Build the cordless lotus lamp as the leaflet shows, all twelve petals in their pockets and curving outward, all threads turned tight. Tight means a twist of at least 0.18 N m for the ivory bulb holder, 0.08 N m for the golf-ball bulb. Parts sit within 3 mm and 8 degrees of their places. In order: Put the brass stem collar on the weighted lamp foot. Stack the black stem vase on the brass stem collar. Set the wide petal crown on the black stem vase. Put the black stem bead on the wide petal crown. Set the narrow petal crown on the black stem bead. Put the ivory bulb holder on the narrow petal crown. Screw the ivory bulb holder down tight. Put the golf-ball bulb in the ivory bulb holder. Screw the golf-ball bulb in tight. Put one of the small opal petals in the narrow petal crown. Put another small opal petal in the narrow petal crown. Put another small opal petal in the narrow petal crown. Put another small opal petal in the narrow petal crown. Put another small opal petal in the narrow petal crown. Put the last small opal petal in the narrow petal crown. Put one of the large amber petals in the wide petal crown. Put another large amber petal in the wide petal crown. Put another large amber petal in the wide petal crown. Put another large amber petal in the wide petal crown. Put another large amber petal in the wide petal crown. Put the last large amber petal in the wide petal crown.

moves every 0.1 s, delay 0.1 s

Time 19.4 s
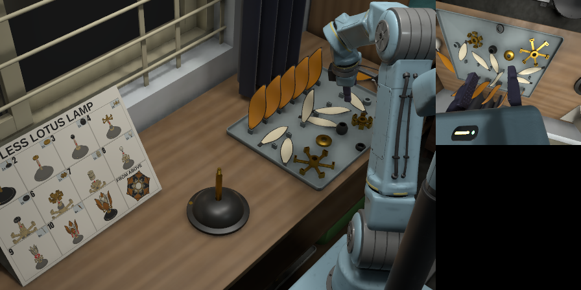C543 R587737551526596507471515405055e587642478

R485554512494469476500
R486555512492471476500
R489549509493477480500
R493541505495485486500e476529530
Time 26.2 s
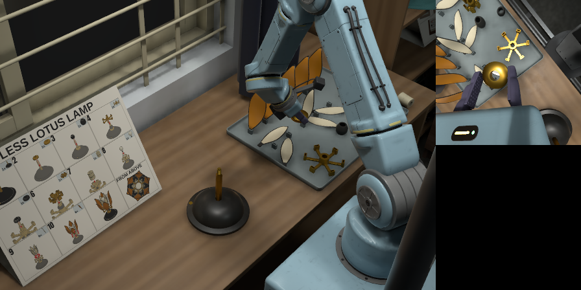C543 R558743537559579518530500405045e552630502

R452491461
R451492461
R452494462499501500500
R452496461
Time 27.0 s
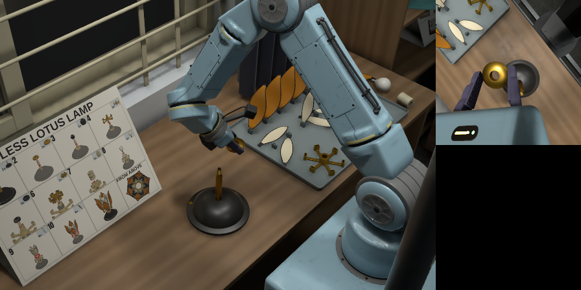C543 R515739503559579517529499404045e530631486

R469507474
R479506483
R488503491
R495502496
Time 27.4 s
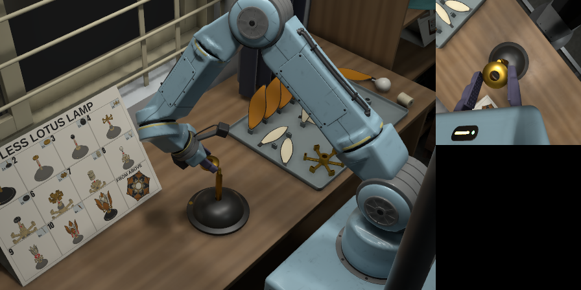C543 R502741491559579516529498404045e521636482

hold
hold
R500499500
hold
hold
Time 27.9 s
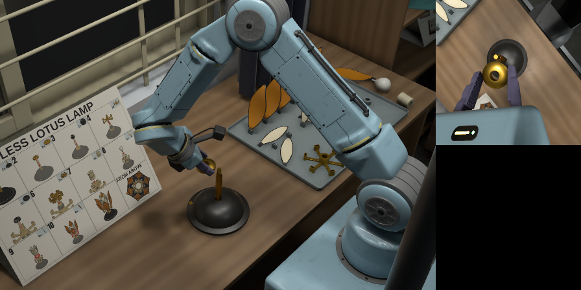C543 R500742490559579516529498404045e520637481

R503500501
R507500502500500499500
R513500503
R517502504500500499500
R515504504501500499500
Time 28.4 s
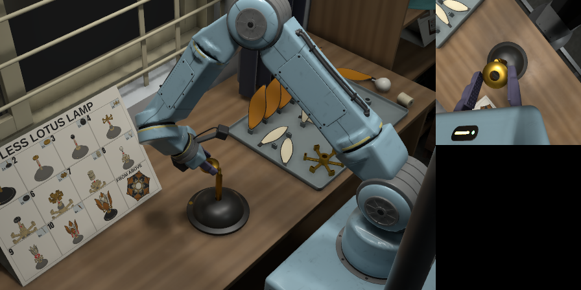C543 R503742491560579516529498404045e521636482

R509506503501500499500
R504509501500500499500
R502512500
R500514500
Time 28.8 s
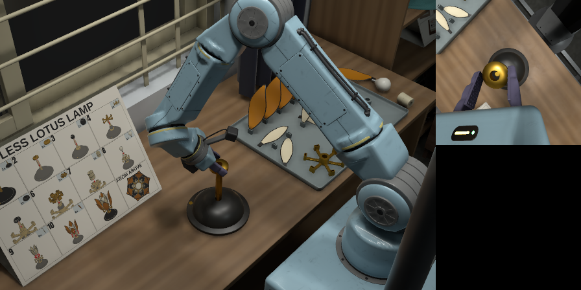C543 R508745492561578517529498404045e521637483

R500514500
R500517500
R500519500
R500523500
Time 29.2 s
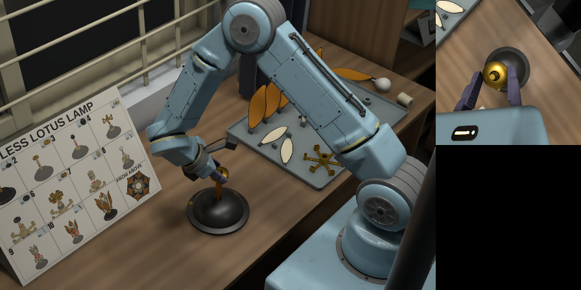C543 R508752492561578516529497404045e518642485

R500526500e490521509
R500526500
R500524500
R500522499
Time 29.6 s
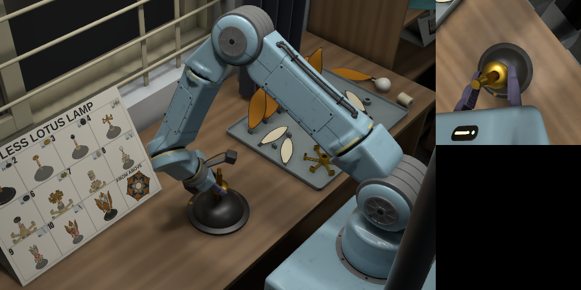C543 R508763492561577517529497404045e513651488

R500518500
R500511500
R500505500
hold
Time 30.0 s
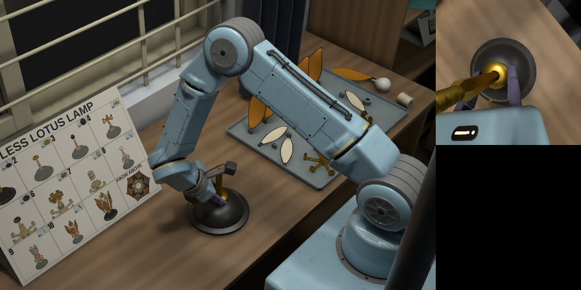C543 R508771492561577517529498404045e510657489

hold
hold
R500500500500500500510
R500500499
R500500498
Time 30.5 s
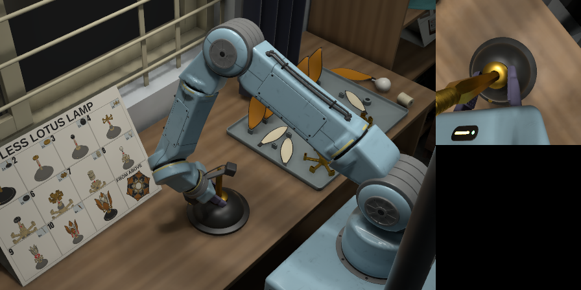C543 R508771492561578517529498404047e510657489

R500500498
hold
hold
R494496498
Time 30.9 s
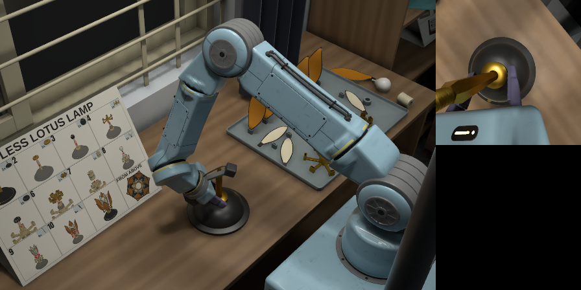C543 R508771492561578517529498404055e510657489

R487492496
R478487494
R473484495
R478485505500501500500
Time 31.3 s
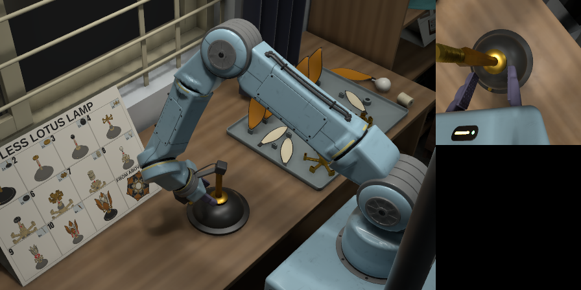C543 R501767490561578517529498404055e509656487

R486488518500503501488
R497488534501506503500
R506487545501511504500
R514486551501516506500e530491530
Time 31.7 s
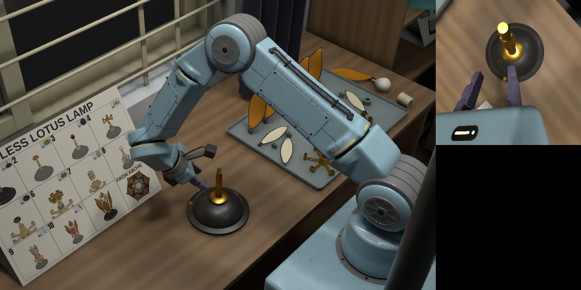C543 R496761500560579513522499403043e511654488

R519485552502519507500e535490532
R524484549502521507500
R526484548501522506500
R531485548501522505500
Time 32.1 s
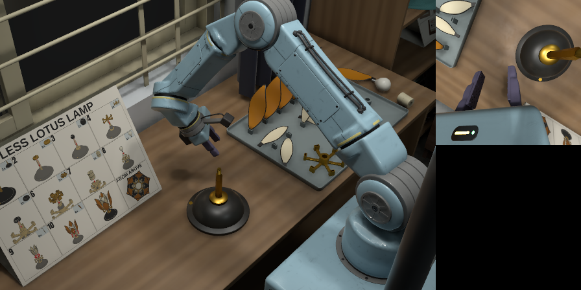C543 R505754522553585498492502400043e525650501

R533486545501522505500
R536487543500522504500
R538489540499522503500
R541491538499522502500e536504521
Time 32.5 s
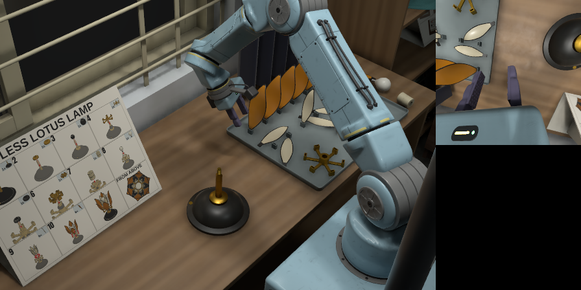C543 R521748542543588481459501409043e541647511

R543493536499522501500
R547496535498523501500
R548499533497522500500
R549503530497522499500
